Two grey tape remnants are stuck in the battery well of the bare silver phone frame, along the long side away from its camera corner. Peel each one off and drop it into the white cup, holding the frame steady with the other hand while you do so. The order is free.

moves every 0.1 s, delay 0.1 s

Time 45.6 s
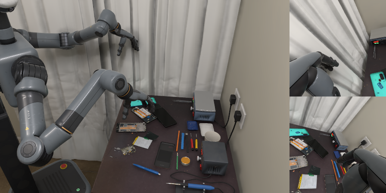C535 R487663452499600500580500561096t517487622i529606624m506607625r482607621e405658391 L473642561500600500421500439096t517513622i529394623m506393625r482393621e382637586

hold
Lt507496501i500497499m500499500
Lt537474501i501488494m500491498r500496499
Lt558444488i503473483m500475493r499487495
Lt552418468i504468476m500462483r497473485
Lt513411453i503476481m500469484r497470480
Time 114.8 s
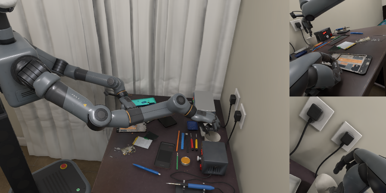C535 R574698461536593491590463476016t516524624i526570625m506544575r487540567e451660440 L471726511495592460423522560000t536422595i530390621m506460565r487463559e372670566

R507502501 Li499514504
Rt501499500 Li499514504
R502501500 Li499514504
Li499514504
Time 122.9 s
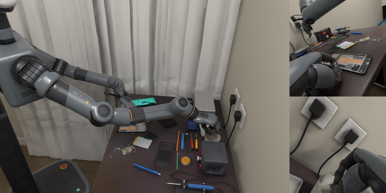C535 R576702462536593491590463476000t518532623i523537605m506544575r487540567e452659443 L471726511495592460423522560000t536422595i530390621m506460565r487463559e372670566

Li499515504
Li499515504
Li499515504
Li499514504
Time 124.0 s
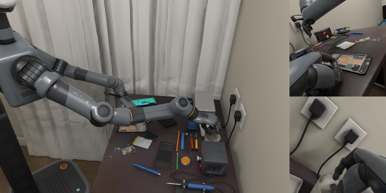C535 R576702462536593491590463476012t517525623i525564624m506544575r487540567e452659443 L471726511495592460423522560000t536422595i530390621m506460565r487463559e372670566

Rt499497500 Li499514504
Li499514504
Li499514504
Li499514504
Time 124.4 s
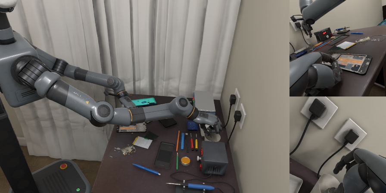C535 R576702462536593491590463476019t516522623i526570625m506544575r487540567e452659443 L471726511495592460423522560000t536422595i530390621m506460565r487463559e372670566

Li499514504
R504501501499500498500 Li499514504
R510500501498500495500t501501500 Li499514504
R515499501498500492500t501501501 Li499514504
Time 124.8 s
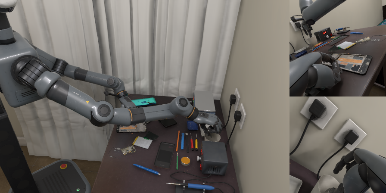C535 R578702462539591490589460477019t516521623i526570625m506544575r487540567e453659445 L471726511495592460423522560000t536422595i530390621m506460565r487463559e372670566

R515499502498500491500 Li499514504
R512500502497500491500 Li499514504
R509500502497500490500t500501500 Li499514504
R506500501498499492500 Li499514504
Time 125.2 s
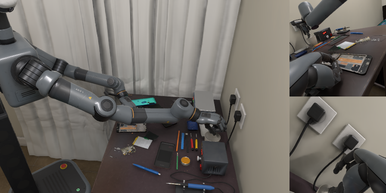C535 R584700462551585486582447479018t517522624i526570625m506544575r487540567e454657450 L471726511495592460423522560000t536422595i530390621m506460565r487463559e372670566

Li499514504
R502501500500500499500 Li499514504
Li499514504
Li499514504
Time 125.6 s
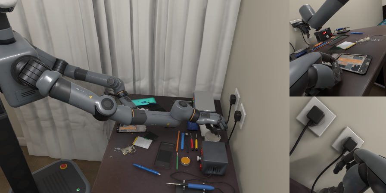C535 R584700463554583486580444480018t517523624i526570625m506544575r487540567e455657451 L471726511495592460423522560000t536422595i530390621m506460565r487463559e372670566

Rt500500499 Li499514504
R498502499501500503500 Li499514504
R492504498503500509500t499500499 Li499514504
R487505497504500514500 Li499514504
